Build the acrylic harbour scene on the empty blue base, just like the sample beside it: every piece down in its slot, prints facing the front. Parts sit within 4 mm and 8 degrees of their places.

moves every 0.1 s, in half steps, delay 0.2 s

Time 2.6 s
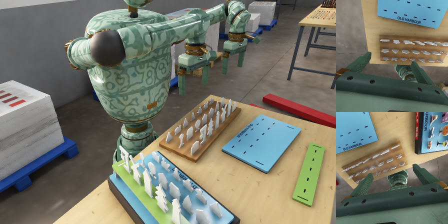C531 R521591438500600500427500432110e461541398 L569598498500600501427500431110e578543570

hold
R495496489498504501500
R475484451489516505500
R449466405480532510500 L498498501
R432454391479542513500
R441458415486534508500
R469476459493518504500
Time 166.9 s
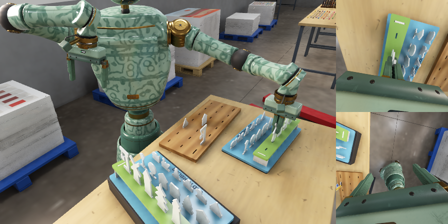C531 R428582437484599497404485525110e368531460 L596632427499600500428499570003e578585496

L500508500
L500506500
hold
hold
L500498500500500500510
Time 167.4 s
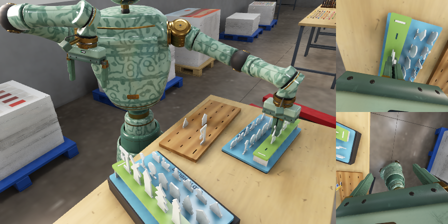C531 R428582437484599497404485525110e368531460 L596635427500600500428500570003e577586496

L500498500500500500505
hold
hold
L499496502
L499480502
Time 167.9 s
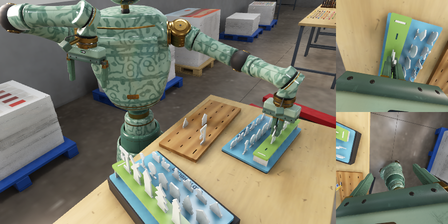C531 R428582437484599497404485525110e368531460 L596635427500600500428500570007e577586496

L500460500500500500515
L500438500
L495424504500498500500
L481414506500496500500
L459418508501496502500
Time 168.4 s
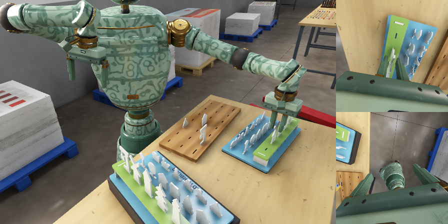C531 R428582437484599497404485525110e368531460 L596627427500600500428500570022e578583496

L427448515501494502500
L401482519501494502500
L388500523502494501500
L386502524502494501500
L386502524501494502500
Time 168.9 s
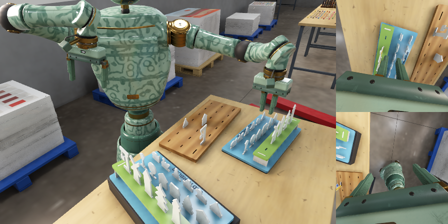C531 R428582437484599497404485525110e368531460 L581611430500600499425501566022e582576499

L386504524501494504500
L388512523501494504500
L389522521501494504500
L396540521e480528475
L410556519501496502500e479540477
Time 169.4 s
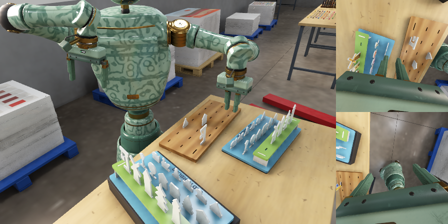C531 R428582437484599497404485525110e368531460 L551612436500600500421500562022e582575499

L435566513501496502500e481544487
L461566508
L483552505
L495536504
L498516501500498500500
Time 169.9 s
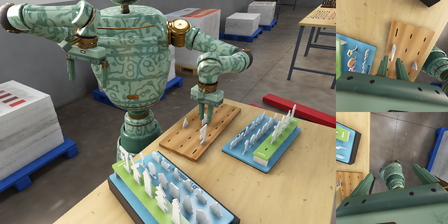C531 R428582437484599497404485525110e368531460 L531627440499600501419499559022e577585495

L498504501
L500498500500500500500
hold
L501504502
L501520502
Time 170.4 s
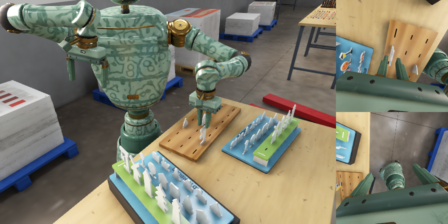C531 R428582437484599497404485525110e368531460 L531632440499600501419499559022e576587495

L500534500
L500540500
L500536500
L501524502
L499510502
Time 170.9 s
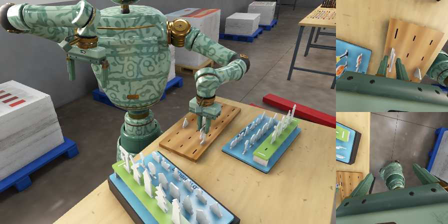C531 R428582437484599497404485525110e368531460 L531639440499600501419498559022e576591496

L500502500
hold
hold
L501500502500500500478
hold
hold
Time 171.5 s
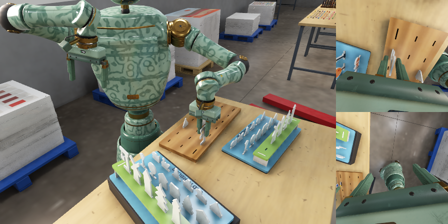C531 R428582437484599497404485525110e368531460 L531642440499600501419499559022e575592497

hold
L498494501
L498482501
L500466500
L508448498500502500500
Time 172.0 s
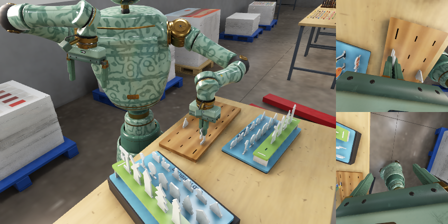C531 R428582437484599497404485525110e368531460 L531641440499600501419499559003e575592497

L521438494
L543438483500504500500
L565446474500506500500
L580460468500506500500e507484504
L585474464499506498500e502494501
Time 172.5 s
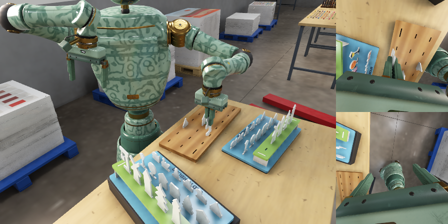C531 R428582437484599497404485525110e368531460 L538627437499600501421499561003e578585496

L589486463499506498500e499498498
L591492462499506498500
L591498462498506499500
L589502463498508499500
L589506463
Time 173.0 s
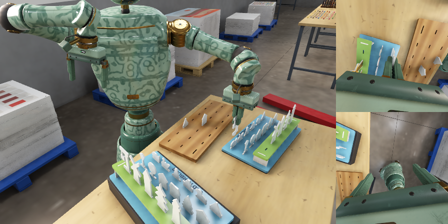C531 R428582437484599497404485525110e368531460 L561622427499600501424498565003e578582496

L587510464499504496500
L574516469499504496500
L558522477499504496500
L533526486
L511526497
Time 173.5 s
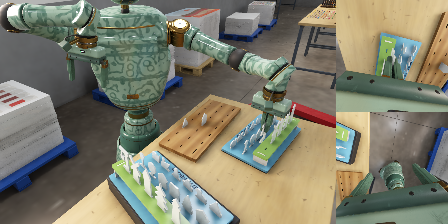C531 R428582437484599497404485525110e368531460 L583625418498600501428498569003e574582488

L502516501
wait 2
L498498501
L498500501
L498504501
L500508500
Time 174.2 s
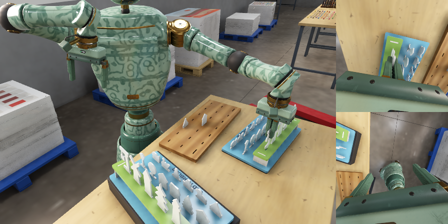C531 R428582437484599497404485525110e368531460 L586629416500600500428500569003e572584487

L500510500
L500510500
L499510502
L499508502
hold
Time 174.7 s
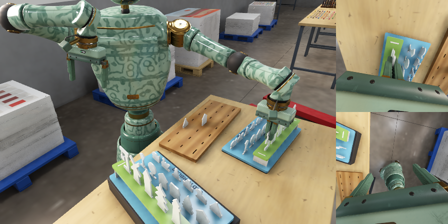C531 R428582437484599497404485525110e368531460 L586631416500600501428499569003e571585486

hold
L500498500500500500510
L500498500500500500505
L500496500
L499482502
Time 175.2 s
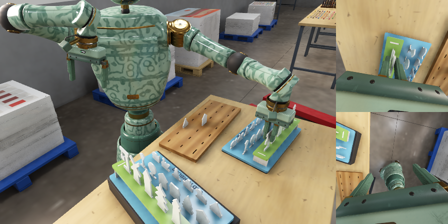C531 R428582437484599497404485525110e368531460 L586632416500600501428500569013e571585487

L501466504500500500515
L510450512
L522442525
L543446546
L561458563
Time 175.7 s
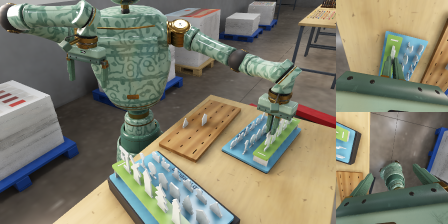C531 R428582437484599497404485525110e368531460 L587624418500600500428500570007e573583487

L569474571
L570486575
L571494577
L573496576
L573498576
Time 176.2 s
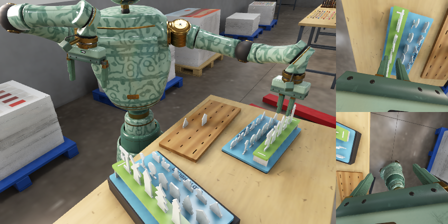C531 R428582437484599497404485525110e368531460 L604616435500600500428500570022e582577501

L570500575
L564502567
L551502554
L533508534
L518512520500500500500
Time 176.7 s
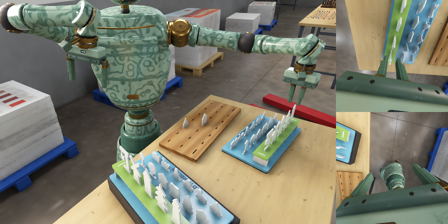C531 R428582437484599497404485525110e368531460 L623616454500600500428500570022e588572516

hold
L501502502
hold
hold
L499528502
L499558502
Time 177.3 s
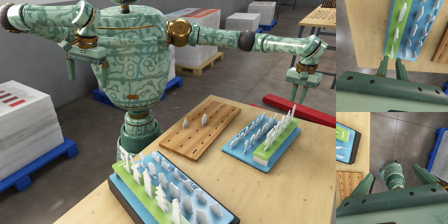C531 R428582437484599497404485525110e368531460 L626618458500600500428499570022e589571519

L501570502
L500566500
L500544500
L500518500
hold
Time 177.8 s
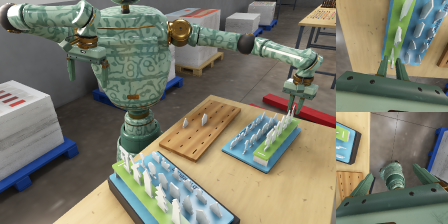C531 R428582437484599497404485525110e368531460 L626632458499600501428499569022e588575519

hold
L499498502500500500478
hold
hold
hold
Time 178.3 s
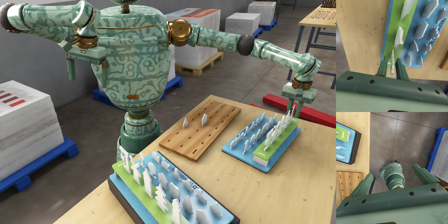C531 R428582437484599497404485525110e368531460 L626635458499600501428499570013e588575519

hold
hold
hold
hold
L500498500498500501500
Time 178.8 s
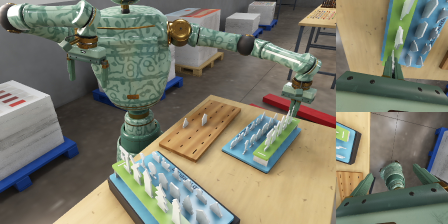C531 R428582437484599497404485525110e368531460 L626635458499600501428499570004e588575520

hold
hold
hold
L499500502500500500510
L499500502500500500505
